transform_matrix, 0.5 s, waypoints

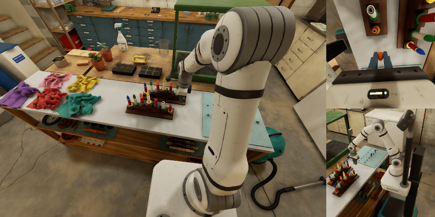R 515 106 150, 0 0 -100, 100 -7 0, 16. Base. Camera -2 159 707, 62 7 -79, 11 -99 0
matrix: 0.073 0.997 0.001 0.515 0.997 -0.073 -0.003 0.106 -0.003 0.002 -1.000 0.150; gripper: 0.016
base: 0.000 0.000 0.000

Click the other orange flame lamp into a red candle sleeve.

matrix: 0.073 0.997 0.002 0.514 0.997 -0.073 0.004 0.228 0.004 0.002 -1.000 0.187; gripper: 0.000
